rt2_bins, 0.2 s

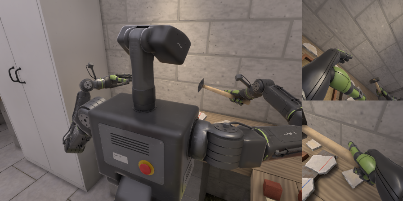R 579 -201 180, -3 50 -86, 99 13 4, 0, tips 65 97 77, 22 37 69, 6 35 58, -11 33 53, -29 44 69. L 402 315 323, 35 -94 0, -93 -35 6, 96, tips 15 12 123, 21 -106 124, 4 -106 125, -13 -107 122, -28 -104 102. Base. Camera -376 -229 603, 81 42 -41, 45 -89 -2

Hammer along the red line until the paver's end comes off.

0 132 112 36 59 143 130 255 128 128 128 128 128 128 128 128 128 128 128 128 128 128 128 129 128 127 128 128 128 0 128 128 128 128 128 128 128 128 128 128 128 128 128 128 128 128 128 128
